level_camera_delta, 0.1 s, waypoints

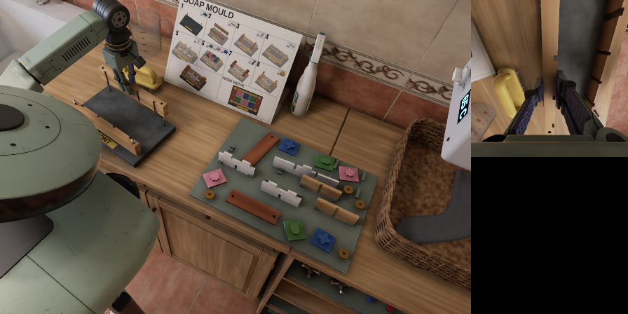R -276 789 798, 0 100 0, -58 0 -82, 20. Base. Camera 911, 6 82 57, 100 -7 0

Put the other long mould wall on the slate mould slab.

R500503500500500500480 B500500500
